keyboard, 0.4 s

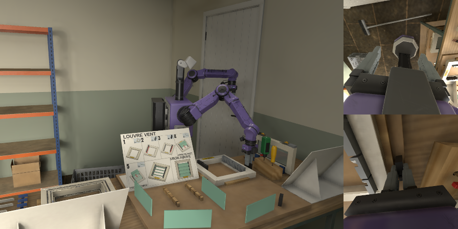R 505 642 1541, 0 100 0, 86 0 51, 15. L 508 337 2184, 0 100 0, 14 0 -99, 94. Base. Camera 708, 1 22 98, 100 -3 0

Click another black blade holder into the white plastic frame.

R> a17 r54 s20 e15 x15
